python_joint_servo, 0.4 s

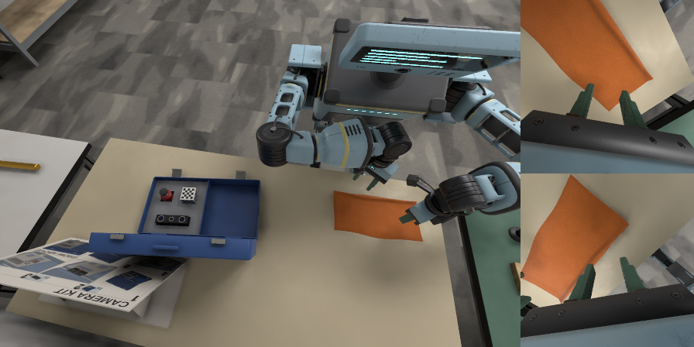R joints 133 13 -84 116 -83 97 -40, 385 -2 87, 8 -5 -100, -60 -80 -1, 43. L joints 130 36 -85 106 103 -95 -72, 480 137 84, -9 -6 -99, -60 80 1, 44. Torso joints 286. Base. Camera 813 -250 823, -48 -11 -87, -17 99 -3
right.servo_j([2.318, 0.224, -1.471, 2.019, -1.454, 1.693, -0.693])
right.gripper.move(0.043)
left.servo_j([2.274, 0.634, -1.486, 1.847, 1.795, -1.665, -1.259])
left.gripper.move(0.044)
torso.move(0.286)
base.move(0.000, 0.000, 0.000)

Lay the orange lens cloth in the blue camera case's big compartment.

right.servo_j([2.322, 0.150, -1.494, 1.958, -1.516, 1.664, -0.978])
right.gripper.move(0.046)
left.servo_j([2.273, 0.511, -1.503, 1.729, 1.818, -1.681, -1.555])
left.gripper.move(0.047)
torso.move(0.282)
